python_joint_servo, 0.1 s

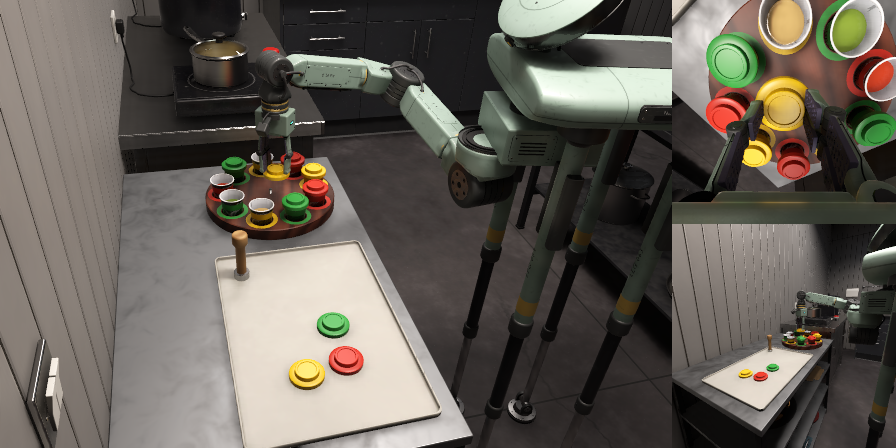R joints 71 104 -75 97 -73 102 -38, 691 -166 942, 0 1 -100, 93 -36 -1, 45. Torso joints 584. Base. Camera 626 1120 1657, -6 -82 -57, -100 4 5
arm.servo_j([1.231, 1.822, -1.313, 1.695, -1.272, 1.785, -0.670])
arm.gripper.move(0.045)
torso.move(0.584)
base.move(0.000, 0.000, 0.000)

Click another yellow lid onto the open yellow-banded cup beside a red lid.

arm.servo_j([1.249, 1.862, -1.368, 1.559, -1.276, 1.766, -0.837])
arm.gripper.move(0.039)
